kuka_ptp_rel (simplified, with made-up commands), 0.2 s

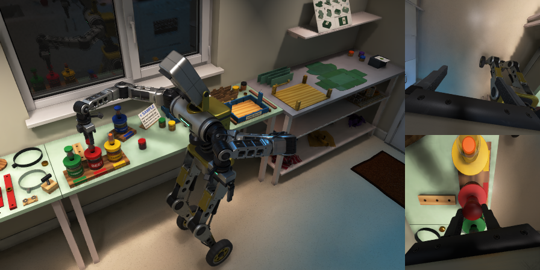R joints 88 57 -81 82 -92 97 16, 497 -360 212, 1 0 -100, -15 99 0, 42. L joints 52 121 -29 126 -59 99 -162, 222 412 334, 0 0 -100, 0 -100 0, 110. Torso joints 411. Base. Camera 815 1066 1307, -48 -62 -62, -80 60 1

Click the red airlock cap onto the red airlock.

R: PTP_REL {A1 0.43, A2 -0.13, A3 0.26, A4 0.05, A5 0.09, A6 0.63, A7 0.19}
R: GRIP(31.9)
L: PTP_REL {A1 0.32, A2 0.20, A3 -0.45, A4 0.09, A5 -0.04, A6 -0.15, A7 -0.23}
